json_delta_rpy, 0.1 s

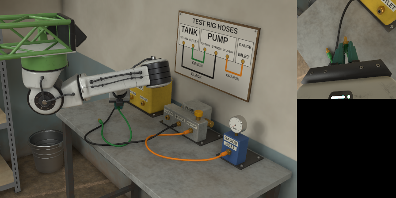R 752 322 90, 25 56 -79, 91 -41 0, 14. Base. Camera 45 -1106 789, 48 79 -38, 86 -51 4

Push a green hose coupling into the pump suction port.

{"arm": {"position": {"x": 7.0, "y": -12.8, "z": 2.5}, "rotation": {"roll": 0.3, "pitch": 0.0, "yaw": -4.1}, "grip": 0.00}}
